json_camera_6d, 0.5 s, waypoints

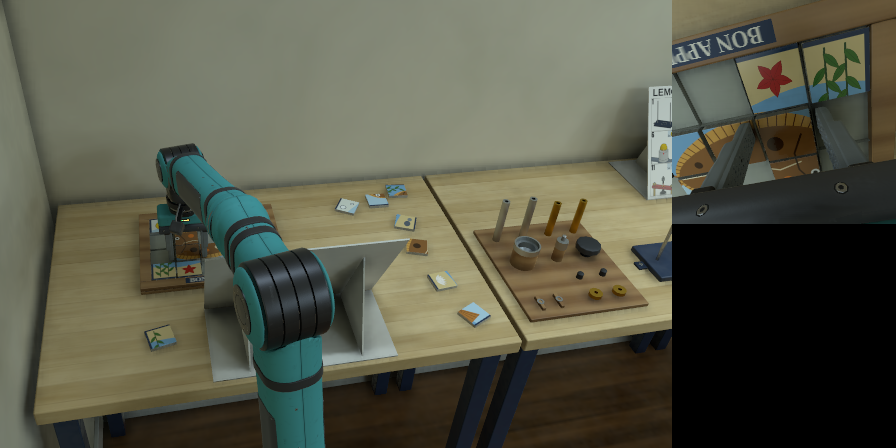R -326 62 1489, -7 79 61, -97 9 -23, 60. Base. Camera 1010, 7 -79 -61
{"arm": {"position": [-0.326, 0.062, 1.489], "rotation": [0.234, 0.605, -0.761, -0.970, 0.088, -0.229], "gripper": 0.060}, "base": [0.000, 0.000, 0.000]}

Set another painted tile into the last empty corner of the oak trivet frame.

{"arm": {"position": [-0.326, 0.052, 1.481], "rotation": [0.243, 0.603, -0.760, -0.967, 0.094, -0.235], "gripper": 0.065}, "base": [0.000, 0.000, 0.000]}
